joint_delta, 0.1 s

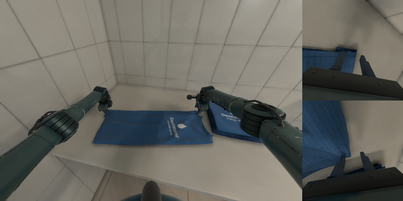R joints 78 21 -99 26 -91 54 -78, 704 -330 839, 36 -8 -93, 93 -4 36, 45. L joints 69 14 -55 21 -136 62 -84, 708 316 834, 35 15 -92, 94 -5 35, 45. Torso joints 403. Base. Head 0 36. Camera 117 0 1347, 81 0 -59, 0 -100 0

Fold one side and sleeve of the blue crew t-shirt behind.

R510509499515496499507500 L505507499515500506505500 B500500500 E501500
